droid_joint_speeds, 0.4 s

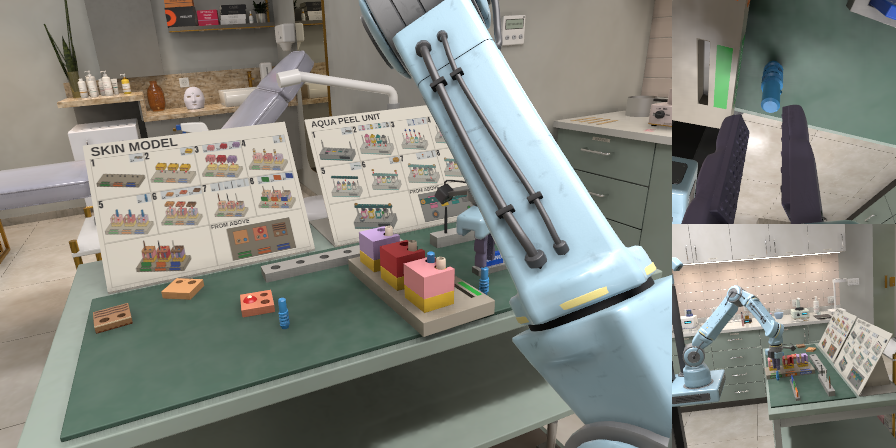R joints -12 39 -51 105 20 64 76, 514 -192 81, 0 0 -100, 51 -86 0, 23. Torso joints 488. Camera -77 265 409, 89 -30 -34, -34 -94 -7

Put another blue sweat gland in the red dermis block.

[0.03, 0.06, 0.04, 0.02, 0.09, -0.07, 0.00, 0.69, 0.000]
